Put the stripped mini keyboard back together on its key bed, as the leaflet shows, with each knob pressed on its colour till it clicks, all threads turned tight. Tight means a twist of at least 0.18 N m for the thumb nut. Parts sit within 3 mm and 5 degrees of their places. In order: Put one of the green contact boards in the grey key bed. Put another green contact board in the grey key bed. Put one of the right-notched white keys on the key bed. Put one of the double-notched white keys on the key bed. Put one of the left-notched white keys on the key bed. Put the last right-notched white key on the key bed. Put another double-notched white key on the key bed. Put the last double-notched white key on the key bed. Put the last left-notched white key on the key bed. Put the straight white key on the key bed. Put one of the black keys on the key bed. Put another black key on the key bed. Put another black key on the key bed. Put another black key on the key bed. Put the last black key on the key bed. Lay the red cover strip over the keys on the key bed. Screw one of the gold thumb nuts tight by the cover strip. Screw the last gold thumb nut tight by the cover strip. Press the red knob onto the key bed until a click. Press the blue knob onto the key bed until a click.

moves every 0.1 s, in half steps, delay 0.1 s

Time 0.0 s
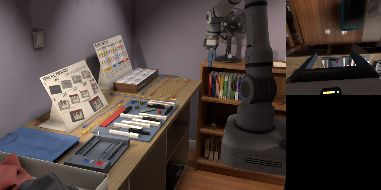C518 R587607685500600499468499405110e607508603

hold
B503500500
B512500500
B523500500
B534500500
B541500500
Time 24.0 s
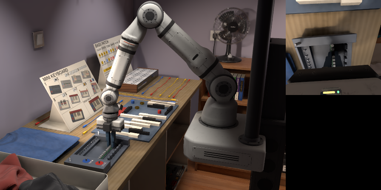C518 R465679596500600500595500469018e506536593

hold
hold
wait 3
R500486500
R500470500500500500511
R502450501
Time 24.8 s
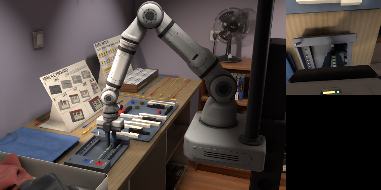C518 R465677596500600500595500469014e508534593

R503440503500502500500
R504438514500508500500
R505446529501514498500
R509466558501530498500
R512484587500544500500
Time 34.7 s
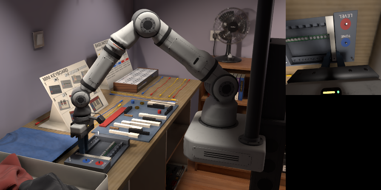C518 R441668568501600500467501405019e504540578

R524468559
R537482589500502500500
R546492611
R552500626500502500500
R554500631500502500500
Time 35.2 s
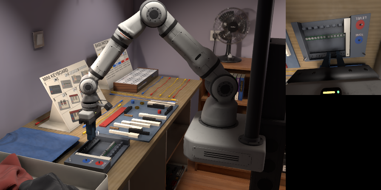C518 R449662588501600500467500406019e510532590

R554500631500504500500
R555502629
R552512626502502501500
R550524619502502501500
R541538597
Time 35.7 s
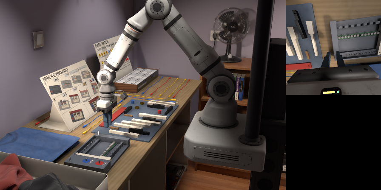C518 R464664623500600499464499407019e516529608

R530546572
R518544540
R509534518
R501516504
hold
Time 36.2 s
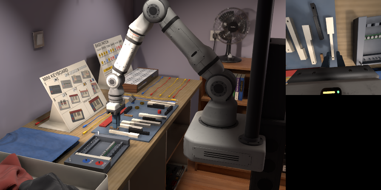C518 R469673633500600500464500407019e513534616

R500500500500502500500
hold
hold
hold
R501506503
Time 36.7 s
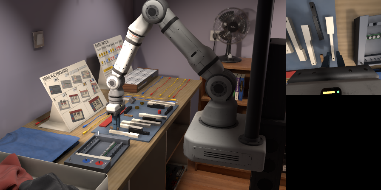C518 R469674633500600500463500407019e513534616

R501514504500502500500
R501524504
R499530502
R500528500
R500522500
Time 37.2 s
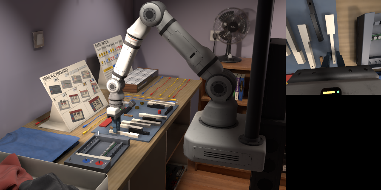C518 R469679634500600500462500407019e510538617

hold
hold
hold
R500500500500500500481
hold
hold
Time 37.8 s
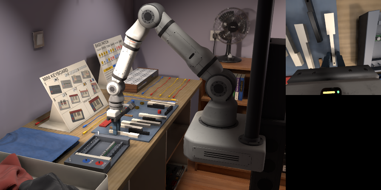C518 R469681634500600500462500407017e509539618

hold
hold
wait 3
R500486500
R500470500
R499448496
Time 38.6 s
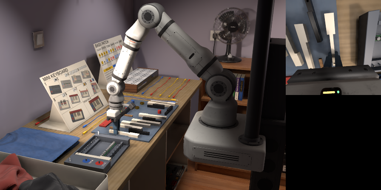C518 R469679634500600500462500407008e510537617

R497436490
R490432473
R481438451501498498500
R469456424
R459476403500498500500
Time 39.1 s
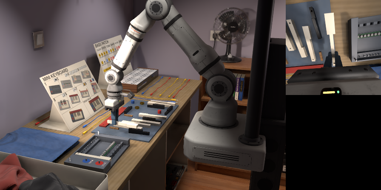C518 R466664627500600500463500407008e517529608

R455492391500496500500
R454496389
R454500389498498499500
R454500389497498501500
R452500388497496501500
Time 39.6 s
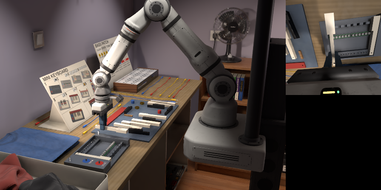C518 R453662597501600501465501406008e511531593

R455500391
R461508406500498500500
R469518424500498500500
R479530450
R488540473
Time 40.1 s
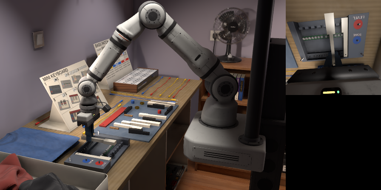C518 R444666575501600501467501405008e505537581

R495538490
R499530497
R502516501
hold
hold
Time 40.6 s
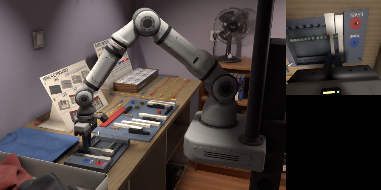C518 R443672574501600501467501405008e502541580

hold
R500500500
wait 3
R500502500
R498506499
R498508499
R500508500
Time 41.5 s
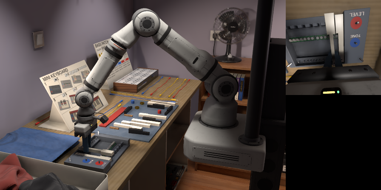C518 R443673574501600501467501405008e501542580

R501506498
R501504498
R501506498
R500508500
R500510500
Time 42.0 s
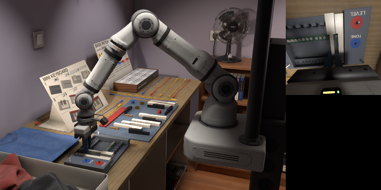C518 R443675573501600501467501405008e501543580

R500508500
R500506500
R500506500
hold
hold
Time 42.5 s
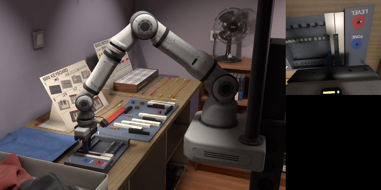C518 R443677573501600501467501405008e500545580

hold
R500500500498498499510
R500500500498498499504
R500500500500500500500
hold
hold
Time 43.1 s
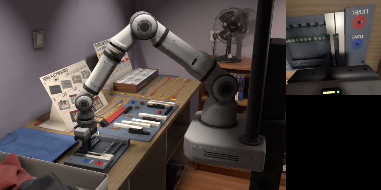C518 R443677573501600500468500405012e500545580

hold
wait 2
R502486501
R502470501500500500513
R500452500
R501444503
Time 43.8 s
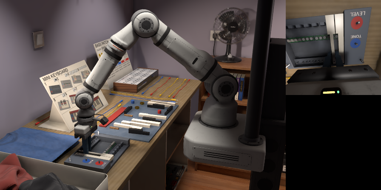C518 R443670573501600500468500405024e502541580

R507444517
R515454537
R525472564500502500500
R531488587
R539498607500504500500
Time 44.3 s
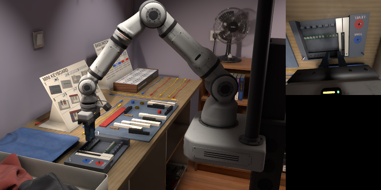C518 R448662588500600500467500406025e509533587

R542500618
R545500621
R545500621501502498500
R545500621502504501500
R542500623502504501500
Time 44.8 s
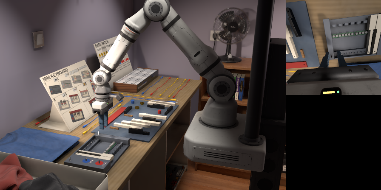C518 R458662615500600499464500407025e514530604

R545498621
R545502621501504498500
R542512616
R540524611502504501500
R532538591
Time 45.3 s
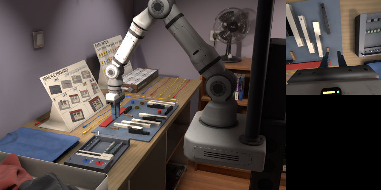C518 R471665648500600499461499408025e519531620

R523546567
R513544536
R506534515
R501516503
hold
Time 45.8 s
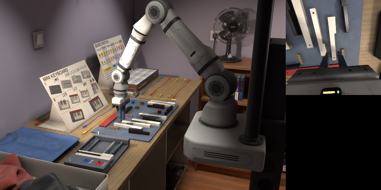C518 R473674654500600500461500408025e517536628

R500500500
hold
hold
R498506499
R498514499
R498524499
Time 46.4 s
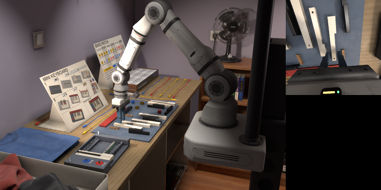C518 R473676654500600500461500408025e516537628

R498528499
R500526500
R500520500
R500512500
R500504500
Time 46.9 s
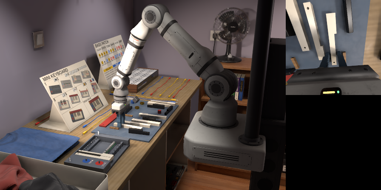C518 R473681654500600500461500408025e513541630

hold
R502498501500500500474
hold
R500500500
hold
hold
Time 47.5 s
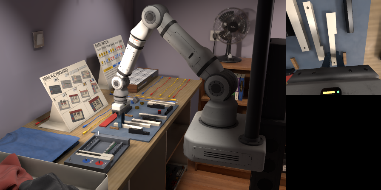C518 R473681654500600500461500408015e513541630

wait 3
R500486500
R500470500
R499450496
R498438489
R489432471
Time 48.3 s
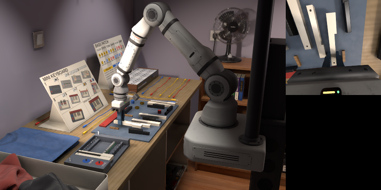C518 R473672654500600500461500408015e517535627

R482436449501498498500
R472456423
R464476401498496499500
R460492389
R458496384500496500500
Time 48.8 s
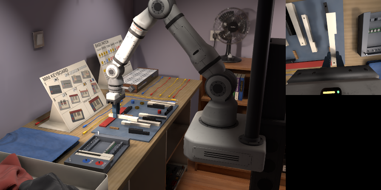C518 R466662636500600500463500407015e518529613

R458500382500496500500
R456500381
R458500384498496499500
R458500384
R458500384497496501500
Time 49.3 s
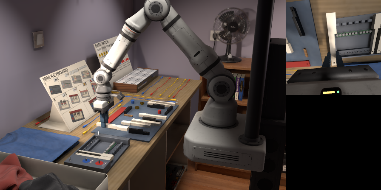C518 R455662607501600501466501406015e512531597

R459502386
R464508401
R470516420500498500500
R482530449
R490540473
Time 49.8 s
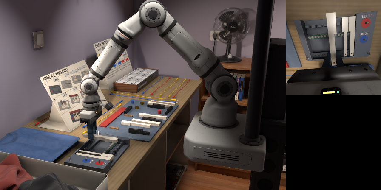C518 R445666581501600501468501405015e506536585

R497540490
R499530497
R500516500
hold
hold
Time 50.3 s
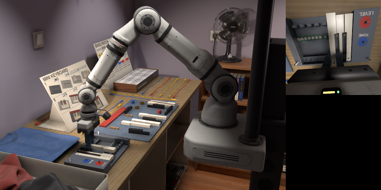C518 R445672580501600501468501405015e503540584

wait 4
R501502498
R501504498498498499500
R500506500
R500506500
R500506500
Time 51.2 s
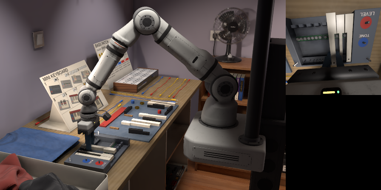C518 R445673580501600500469500405015e502541584

R501506498
R500506500
R500506500
R500508500
R500510500
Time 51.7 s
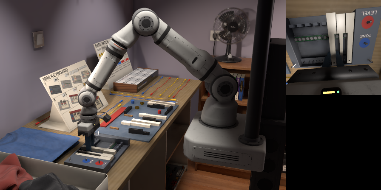C518 R445675580501600500469500405015e501542584

R501510498
R501506498
R500502500
hold
hold
R500500500500500500510
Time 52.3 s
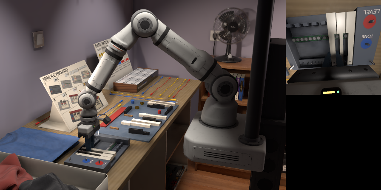C518 R445677580501600500469500405015e500543584

R500500500500500500504
hold
hold
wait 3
R502486501
R502470501500500500506
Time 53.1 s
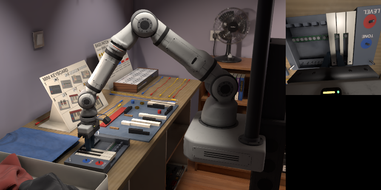C518 R445675580501600500469500405019e501543584

R502452501
R504444501
R512446515
R523456531
R541474559500502500500
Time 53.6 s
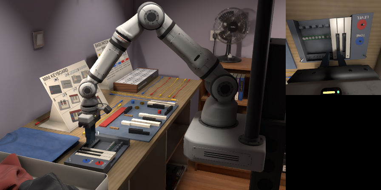C518 R447664583501600500469500405025e508534586

R559488582
R573498601
R578500612
R581500615502502501500
R581500615
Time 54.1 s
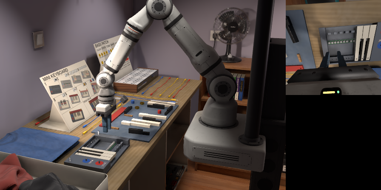C518 R465662607500600499468499405025e517527599

R584500613
R583500615
R583500615503502499500
R581502615
R580512612501502498500
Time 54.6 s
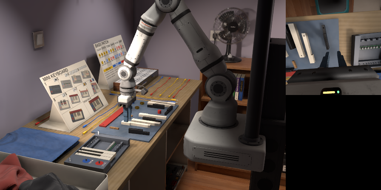C518 R488663639500600500466500406025e528523615

R574524606500502500500
R561538587
R546546562
R526542536503500499500
R509534518
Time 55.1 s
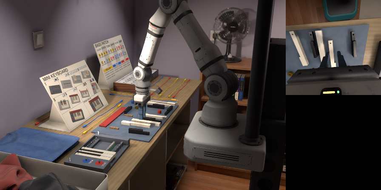C518 R500671655500600499466499406025e530527630

R501518504
R500506500
hold
hold
hold
R500506500
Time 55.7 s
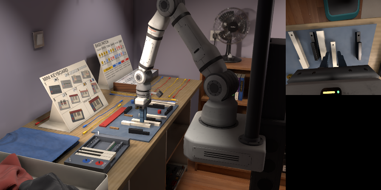C518 R501674655500600500466500406025e529529632

R501512498
R501518498
R501520498
R500520500
R500516500
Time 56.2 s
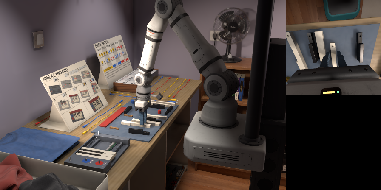C518 R501678655500600500466500406025e526532634

R500508500
R500502500
hold
R500500500500500500475
hold
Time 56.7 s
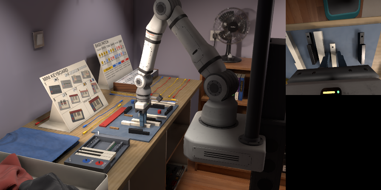C518 R501679655500600500466500406018e526533634

hold
hold
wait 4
R500486500
R500470500
R499450497
